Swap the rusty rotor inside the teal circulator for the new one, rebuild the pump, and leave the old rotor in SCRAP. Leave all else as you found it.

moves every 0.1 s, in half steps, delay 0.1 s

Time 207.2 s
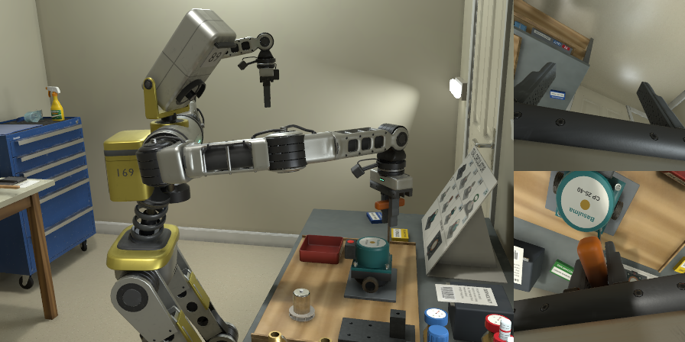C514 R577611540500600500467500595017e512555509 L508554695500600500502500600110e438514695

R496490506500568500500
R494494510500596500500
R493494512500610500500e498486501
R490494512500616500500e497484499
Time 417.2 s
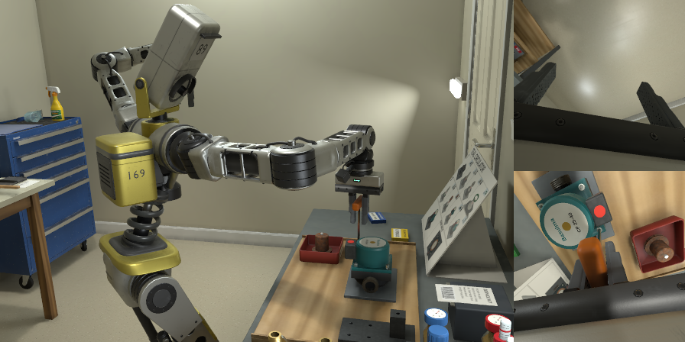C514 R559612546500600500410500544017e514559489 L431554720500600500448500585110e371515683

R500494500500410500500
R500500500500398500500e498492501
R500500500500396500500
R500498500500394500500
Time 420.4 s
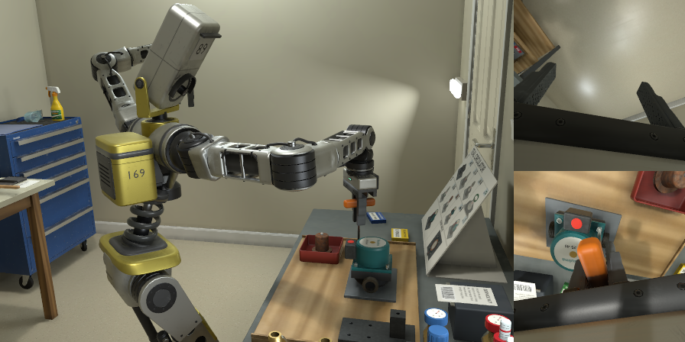C514 R559612546500600500485500599017e514559489 L431554720500600500448500585110e371514683

R500504500500612500500e498496501
R500504500500612500500
R500502500500612500500
R500502500500612500500
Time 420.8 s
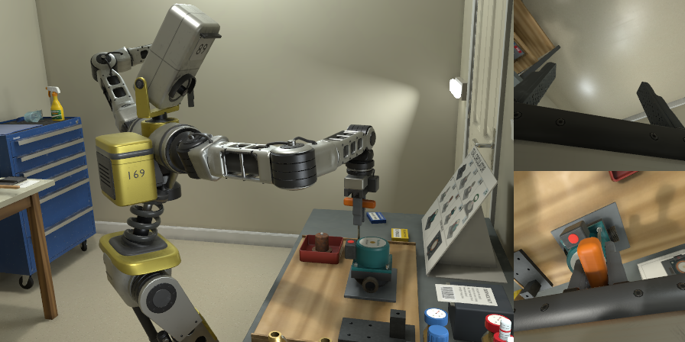C514 R559612546500600500555500584017e514559489 L431554720500600500448500585110e371515683

R500502500499612498500
R500504500499612498500
R500504500502612499500
R499504498502612499500e495496498
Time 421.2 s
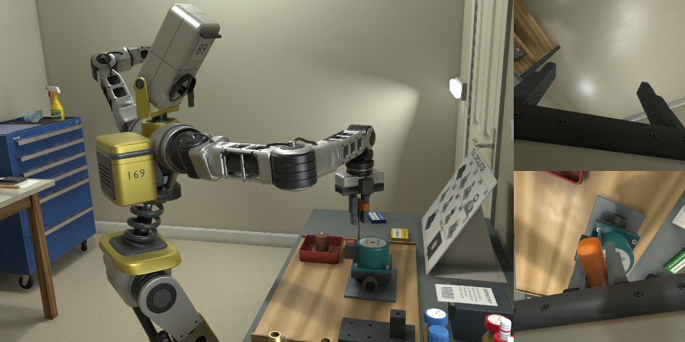C514 R559612546500600499598500517017e514559489 L431554720500600500448500585110e371514683

R500504500500612500500
R500502500500612500500
R500502500500612500500
R500504500499612498500
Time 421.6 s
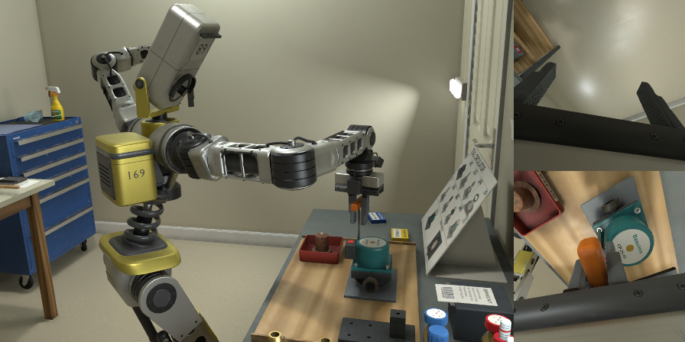C514 R559612546500600500580500440017e514559489 L431554720500600500448500585110e371514683

R500502500499610498500
R502502499500610500500
R502502499500612500500
R500502500500612500500e499494503
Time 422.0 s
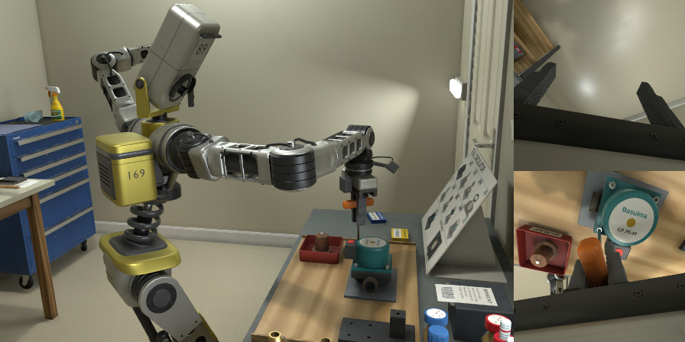C514 R559612546500600500511500401017e514560489 L431554720500600500448500585110e371514683

R500504500497612499500
R502504499498612501500
R502502499500612500500
R502502499500612500500
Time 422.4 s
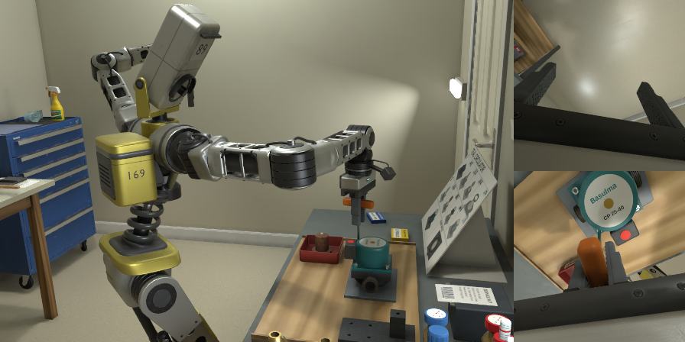C514 R559612546500600500435500424017e514559489 L431554720500600500448500585110e371515683

R502502499500612500500
R502502499498612501500
R500504500498612501500e502494504
R500504500499604498500
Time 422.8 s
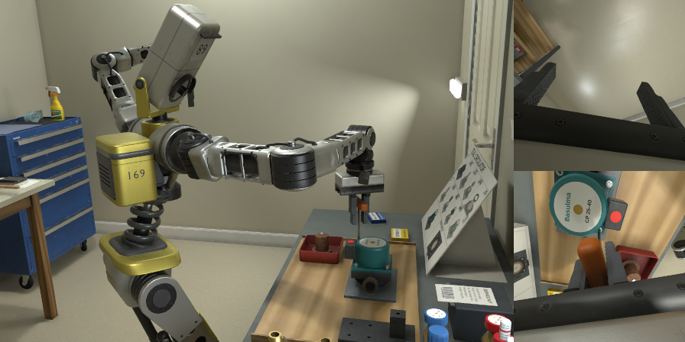C514 R559612546500600500400500496017e514559489 L431554720500600500448500585110e371515683

R500502500499566498500
hold
hold
R502502499500500500500
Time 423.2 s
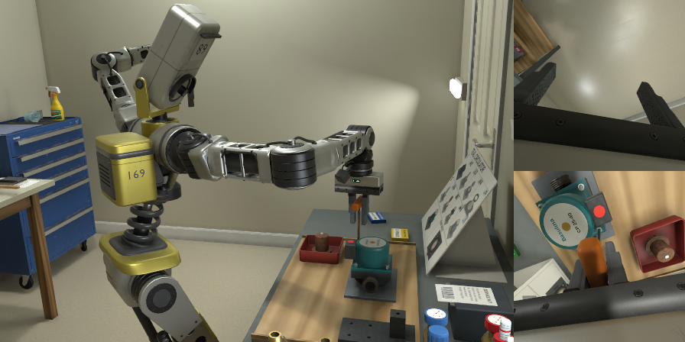C514 R559612546500600500410500545017e514559489 L431554720500600500448500585110e371514683

hold
R500502500500498500500
R500496500500484500500
R500488500500464500500
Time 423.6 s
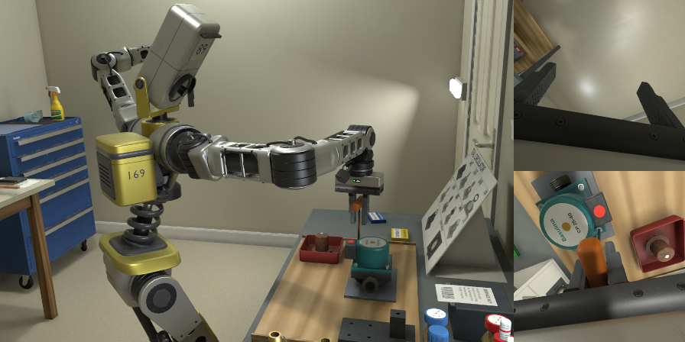C514 R559612546500600500410500544017e514559489 L431554720500600500448500585110e371514683

R500488500500434500500
R500494500500408500500
R500500500500398500500
R500500500500396500500
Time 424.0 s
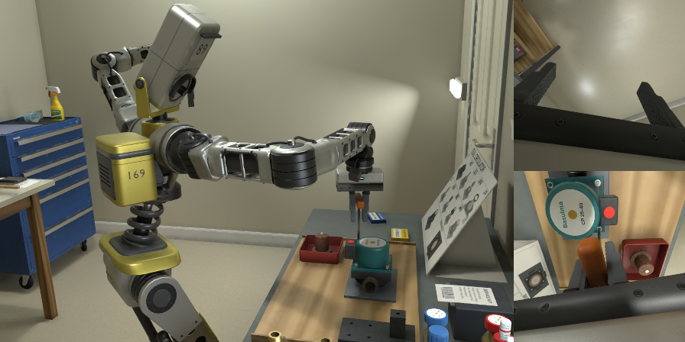C514 R559611546500600500400500501017e514559489 L431554720500600500448500585110e371514683

R500500500500394500500
R500500500500394500500e497496499
R500500500500394500500
R498498501500394500500
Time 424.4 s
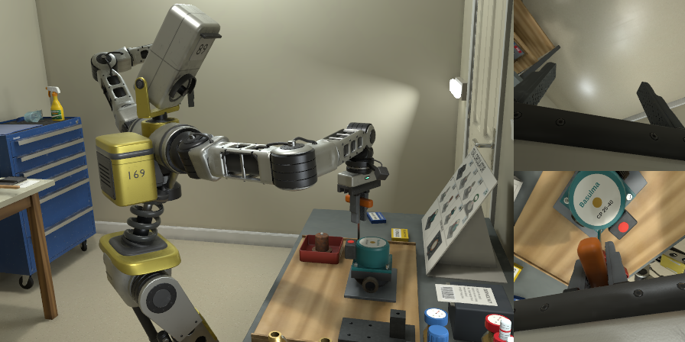C514 R559611546500600500428500431017e514559489 L431554720500600500448500585110e371514683

R499500498500396500500
R499500498500396500500
R500500500500394500500
R500500500500394500500
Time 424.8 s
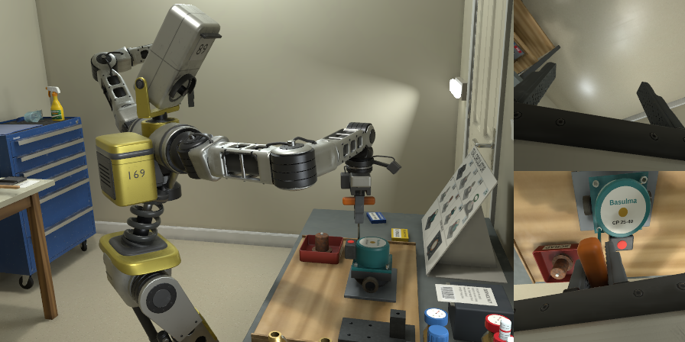C514 R559611546500600500496500400017e514559489 L431554720500600500448500585110e371514683

R502500499500396500500e498494501
R499500498500396500500
R500498500502394499500
R500500500501394502500
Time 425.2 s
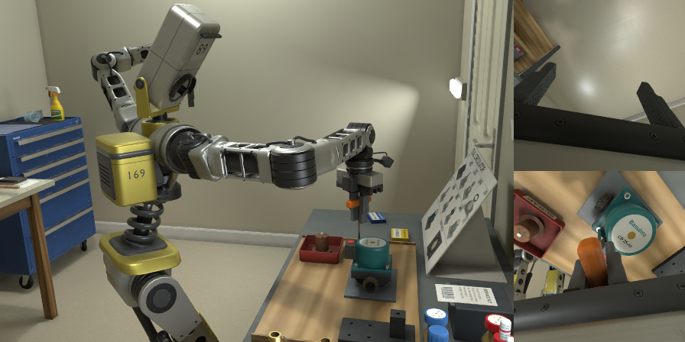C514 R559611545500600500559500420017e514559489 L431554720500600500448500585110e371514683

R502500499500394500500
R502500499500394500500
R500500500500394500500
R501500502500394500500
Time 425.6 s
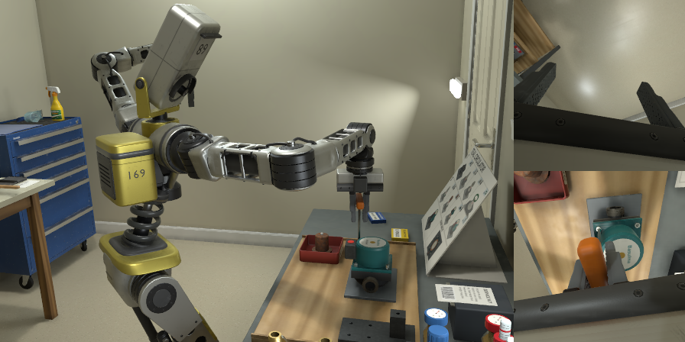C514 R559611545500600500599500485017e514559489 L431554720500600500448500585110e371514683

R501498502500396500500e502494504
R500500500500396500500
R500500500500394500500
R500500500500394500500
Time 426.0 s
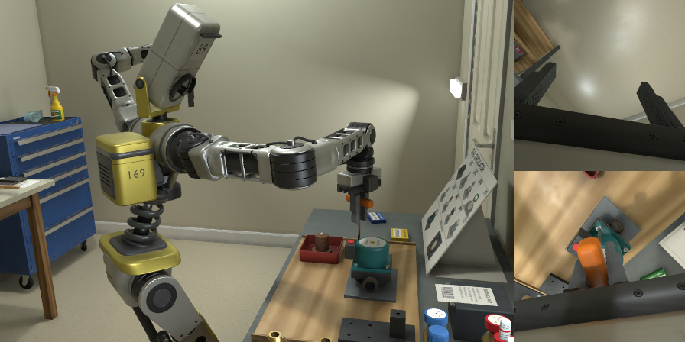C514 R559611546500600500576500565017e514559489 L431554720500600500448500585110e371514683

R500500500500394500500
R501500502500400500500
R500508500500422500500
R500514500500448500500
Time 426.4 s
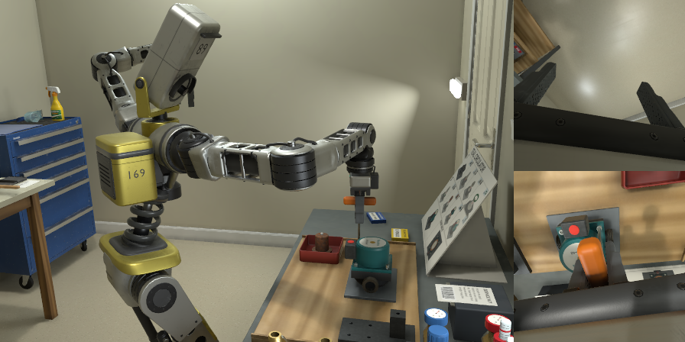C514 R559611546500600500509500600017e514559489 L431554720500600500448500585110e371514683

R500510500500474500500
hold
hold
R500504500500546500500
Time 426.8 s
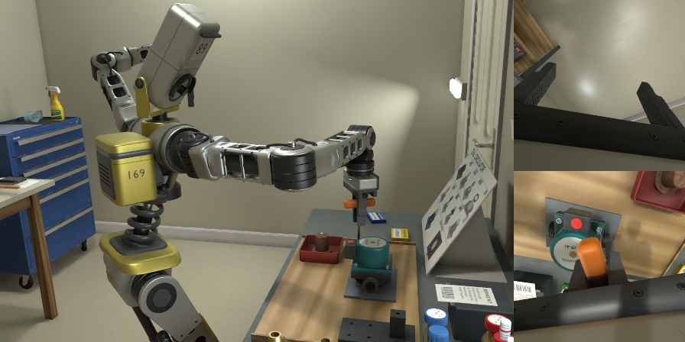C514 R559612546500600500485500599017e514560489 L431554720500600500448500585110e371514683

R500504500500592500500e498494501
R500504500500612500500
R500504500500614500500
R500504500500614500500
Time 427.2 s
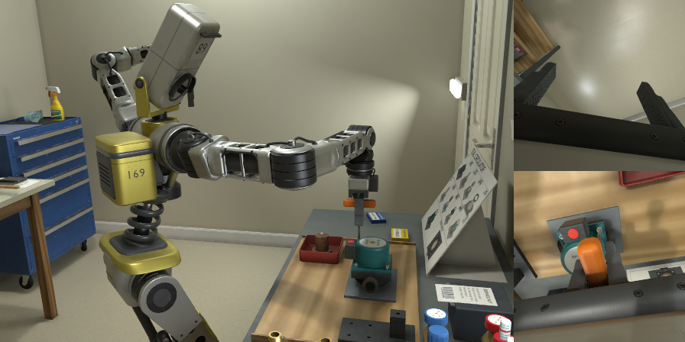C514 R559612546500600500536500593017e514559489 L431554720500600500448500585110e371514683

R500504500500614500500
R500504500500612500500
R499504498502612499500
R499502498502614499500
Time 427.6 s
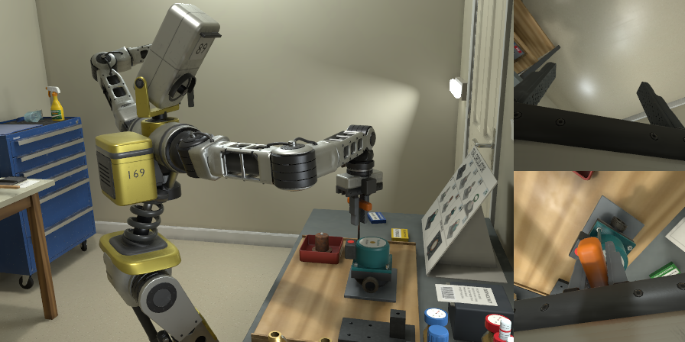C514 R559612546500600499588501547017e514559490 L431554720500600500448500585110e371514683

R500502500500614500500e498496501
R500502500500614500500
R500502500499614498500
R500502500499612498500
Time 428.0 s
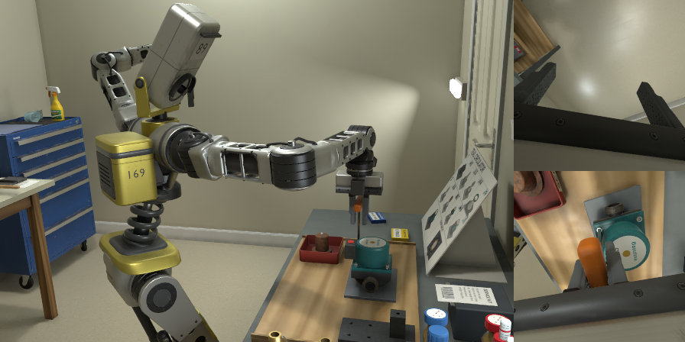C514 R559612545500600500590501457017e514559489 L431554720500600500448500585110e371514683

R500502500500612500500
R502502499500612500500
R500502500500612500500e499496503
R500502500500612500500
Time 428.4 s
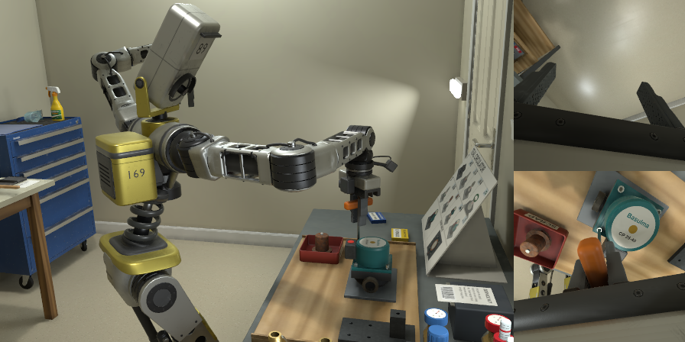C514 R559612546500600500530500405017e514560489 L431554720500600500448500585110e371514683

R501502502497612499500
R501502502498612501500
R502502499500610500500
R502502499500612500500
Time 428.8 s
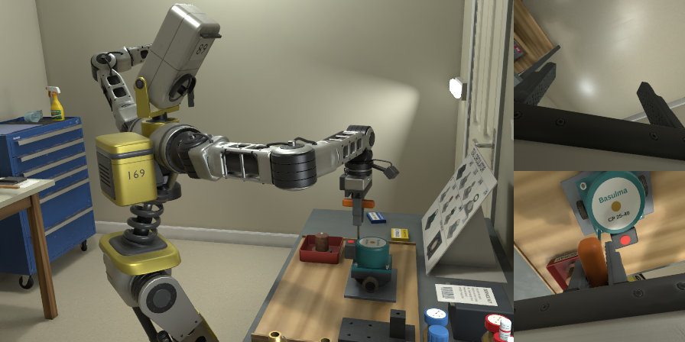C514 R559613546500600500451500413017e514559489 L431554720500600500448500585110e371514683

R502502499500612500500e498494501
R500502500499612498500
R500502500499612498500
R502502499500612500500
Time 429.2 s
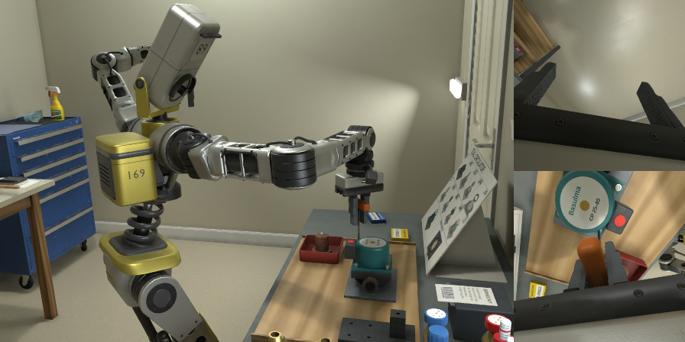C514 R559613546500600500403500476017e514559489 L431554720500600500448500585110e371514683

R502502499500604500500
R502502499500566500500
hold
R502502499500504500500
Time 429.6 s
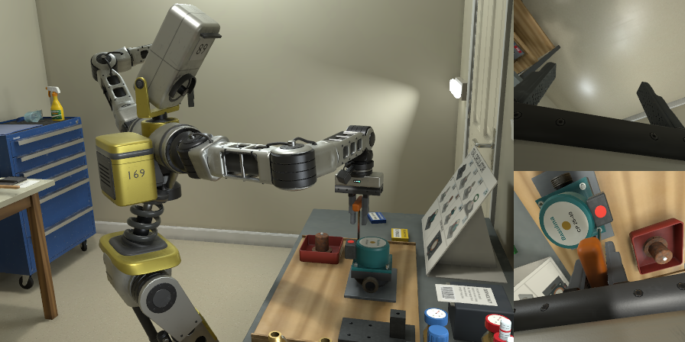C514 R559613546500600500410500543017e514559489 L431554720500600500448500585110e371514683

hold
R500502500498496501500
R500496500498482501500
R500488500500464500500
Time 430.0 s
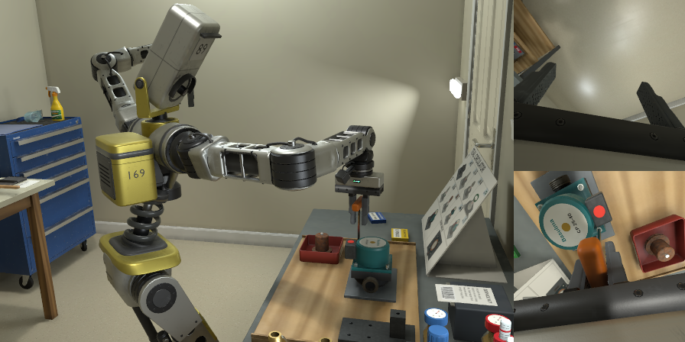C514 R559613546500600500410500544017e514559489 L431554720500600500448500585110e371514683

R500488500500436500500
R500494500500410500500
R500500500500396500500
R500500500500394500500e498494501
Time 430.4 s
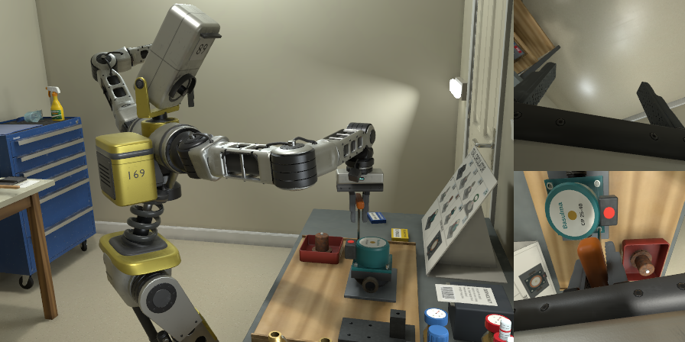C514 R559611546500600500400500502017e514559489 L431554720500600500448500585110e371514683

R498500501500396500500
R498498501502396499500
R499500498500394500500
R501500497500394500500
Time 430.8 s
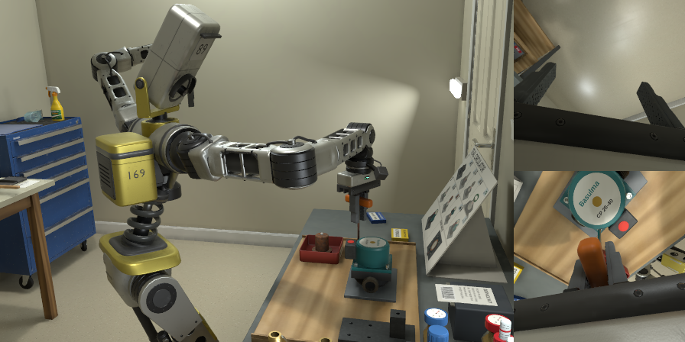C514 R559611546500600500427500432017e514559489 L431554720500600500448500585110e371514683

R500500500500394500500
R500500500500394500500
R500500500500394500500
R500500500500396500500e498494501
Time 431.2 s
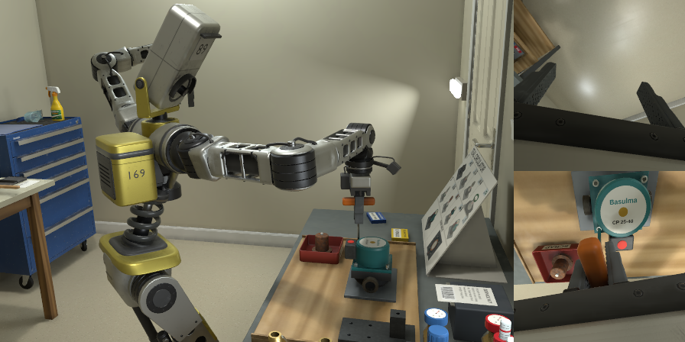C514 R559611546500600500496500400017e514559489 L431554720500600500448500585110e371514683

R500500500500396500500
R500498500500394500500
R499500498500394500500
R502500499500394500500
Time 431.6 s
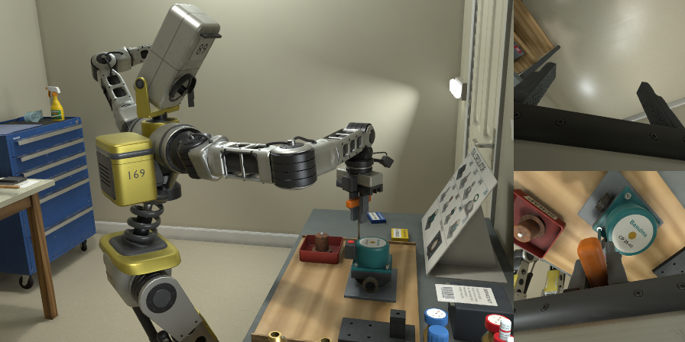C514 R559611546500600500567500426017e514559489 L431554720500600500448500585110e371514683

R502500499500394500500
R500500500500396500500
R500500500501396502500
R500500500500394500500e499492503
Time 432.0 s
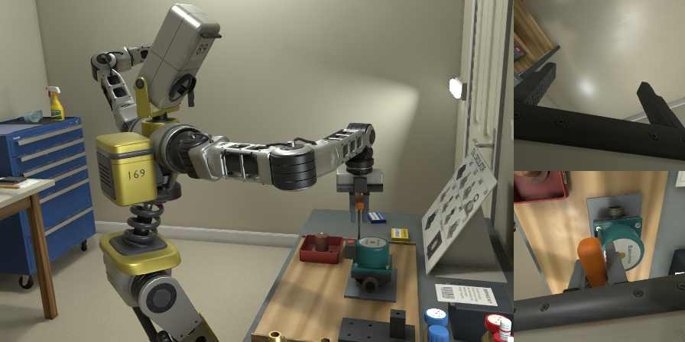C514 R559611545500600500600500494017e514559489 L431554720500600500448500585110e371514683

R503500501500394500500
R501498502500394500500
R500500500500394500500
R500500500500396500500
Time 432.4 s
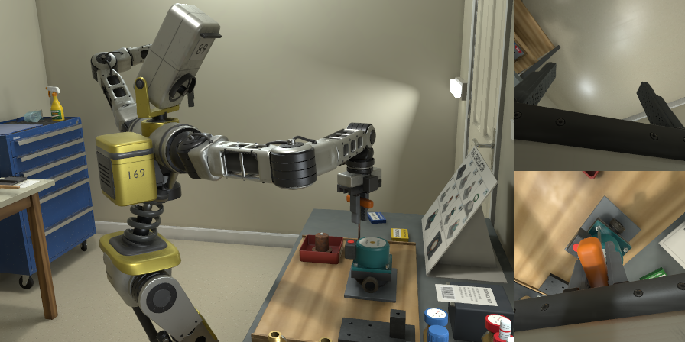C514 R559611546500600500576500565017e514558489 L431554720500600500448500585110e371514683

R500500500500396500500
R500500500500398500500
R500508500500420500500
R501512502500448500500
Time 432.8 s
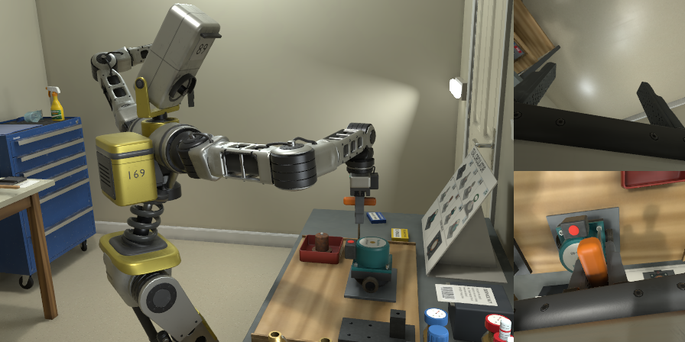C514 R559611546500600500510500600017e514559489 L431554720500600500448500585110e371514683

R500510500498474501500
hold
R500502500500500500500
hold
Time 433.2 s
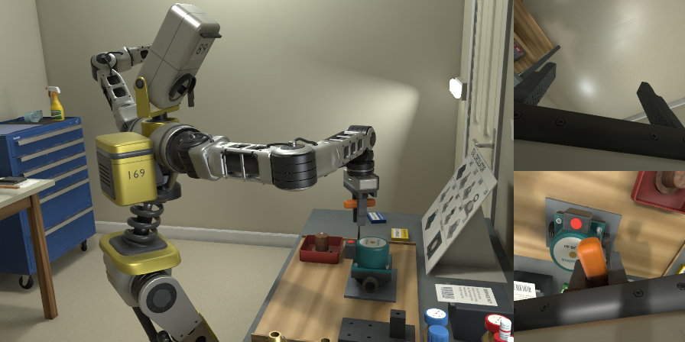C514 R559613546500600500485500599017e514559490 L431554720500600500448500585110e371514683

R500502500500508500500
R500502500500546500500
R500502500500588500500
R499502498500608500500
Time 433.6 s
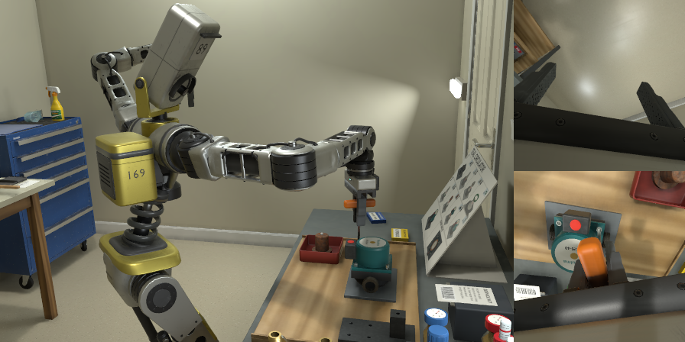C514 R559613546500600500499500600017e514559490 L431554720500600500448500585110e371514683

R499502498500610500500e496492500
R500502500500612500500
R500502500500612500500
R500502500500612500500
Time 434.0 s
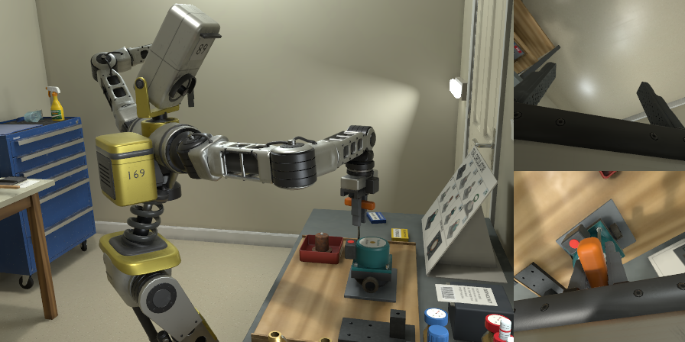C514 R559613546500600500571500570017e514559489 L431554720500600500448500585110e371514683

R500502500499612498500
R500502500499612498500
R500502500502610499500
R500502500502612499500
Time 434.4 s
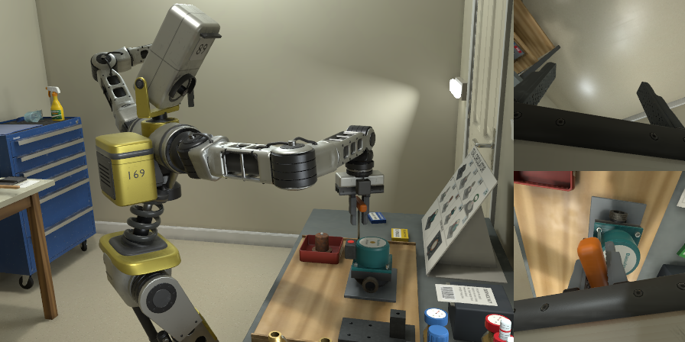C514 R559613546500600499600500496017e514559489 L431554720500600500448500585110e371514683

R500502500500612500500
R500502500499612498500
R500502500499612498500e498494501
R500502500500612500500
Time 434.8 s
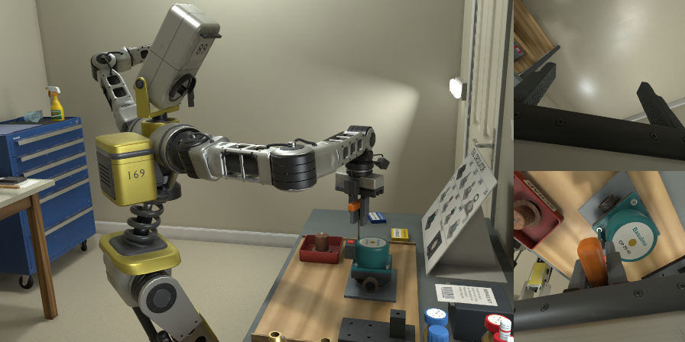C514 R559613546500600500566500424017e514560489 L431554720500600500448500585110e371514683

R502502499500610500500
R500502500500610500500
R500502500499612498500
R501502502499612498500
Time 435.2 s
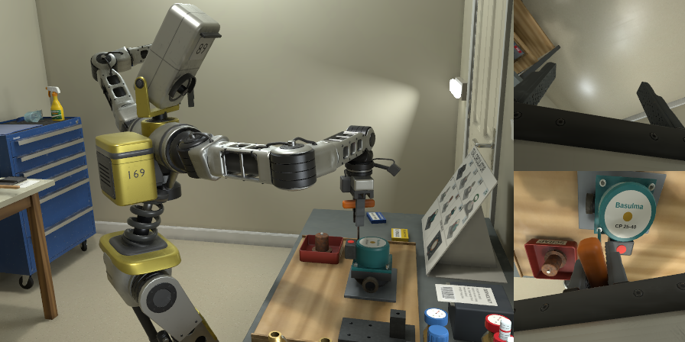C514 R559613546500600500500500400017e514559489 L431554720500600500448500585110e371514683

R503502501500612500500
R502502499500612500500
R502502499500612500500e501494502 Le502500499
R502502499500612500500
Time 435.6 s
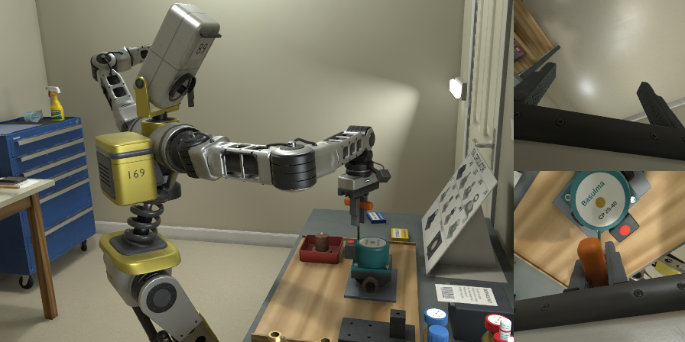C514 R559613546500600500420500440017e514560489 L431554720500600500448500585110e371514683

R502502499500612500500
R502502499498612501500
R502502499498604501500
R500502500500566500500
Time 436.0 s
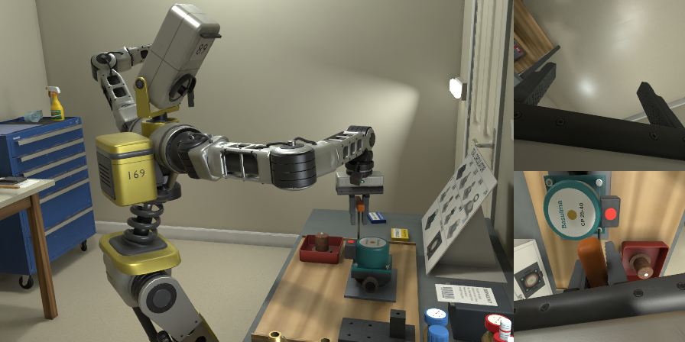C514 R559613546500600500401500517017e514559489 L431554720500600500448500585110e371514683

R500502500
R500502500500504500500
hold
hold
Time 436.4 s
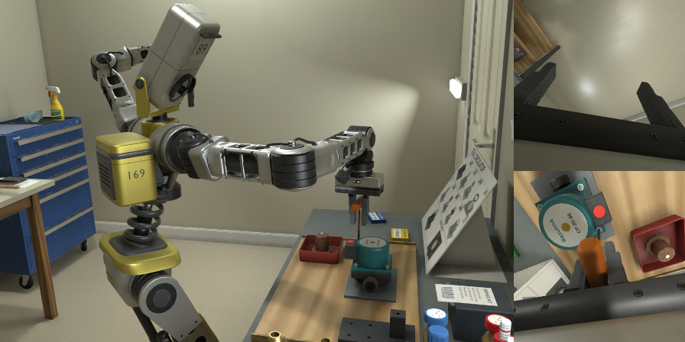C514 R559613546500600500411500545017e514559489 L431554720500600500448500585110e371514683

R500496500500482500500
R500488500500462500500
R500488500500434500500
R500494500500410500500
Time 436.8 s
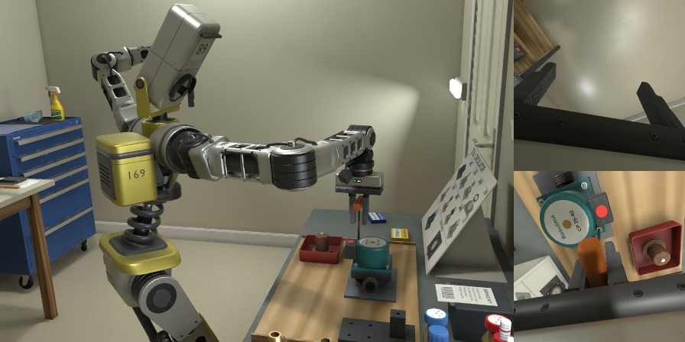C514 R559612546500600500406500534017e514559489 L431554720500600500448500585110e371514683

R500500500500396500500e498494501
R500500500500394500500
R498498501500394500500
R497500499500396500500
